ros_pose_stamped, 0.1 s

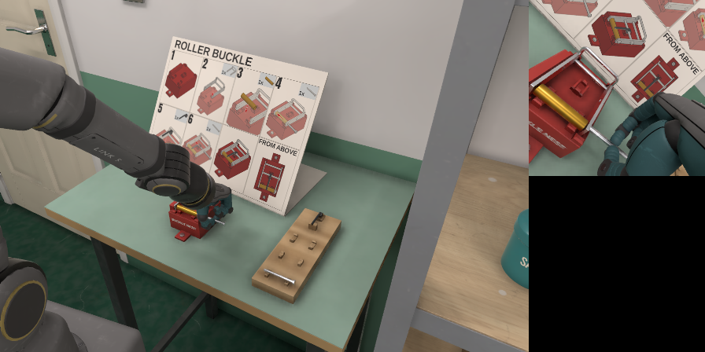R 411 -116 40, 0 1 -100, 96 -29 0, 0, tips 15 30 90, 16 44 92, 6 36 59. Base. Camera -126 -399 573, 77 27 -58, 33 -95 0
pose: {position: {x: 0.4109, y: -0.1159, z: 0.0404}, orientation: {x: -0.803, y: -0.596, z: -0.004, w: 0.004}}
gripper: {position: 0.0000}
thumb: {thumb_x: 0.0145, thumb_y: 0.0297, thumb_z: 0.0903}
index: {index_x: 0.0158, index_y: 0.0437, index_z: 0.0920}
middle: {middle_x: 0.0057, middle_y: 0.0365, middle_z: 0.0591}
base: {forward: 0.0000, left: 0.0000, turn_left: 0.000}

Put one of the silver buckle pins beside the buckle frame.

pose: {position: {x: 0.4109, y: -0.1150, z: 0.0403}, orientation: {x: -0.803, y: -0.596, z: -0.004, w: 0.005}}
thumb: {thumb_x: 0.0147, thumb_y: 0.0313, thumb_z: 0.0896}
index: {index_x: 0.0160, index_y: 0.0420, index_z: 0.0910}
middle: {middle_x: 0.0056, middle_y: 0.0364, middle_z: 0.0594}
